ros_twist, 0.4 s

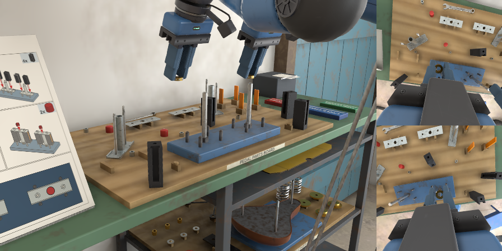R 431 -81 168, 35 0 -94, 0 -100 1, 21. L 471 108 180, 35 0 -94, 0 -100 0, 21. Base. Camera -136 627 311, 70 -64 -30, -67 -74 1

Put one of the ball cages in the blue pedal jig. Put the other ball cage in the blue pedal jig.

right_twist: {linear: {x: 0.000, y: 0.000, z: 0.000}, angular: {x: 0.00, y: 0.00, z: 0.00}}
right_gripper: {position: 0.019}
left_twist: {linear: {x: -0.078, y: -0.056, z: -0.024}, angular: {x: 0.00, y: 0.00, z: 0.00}}
left_gripper: {position: 0.019}
cmd_vel: {linear: {x: 0.000, y: 0.000}, angular: {z: 0.000}}
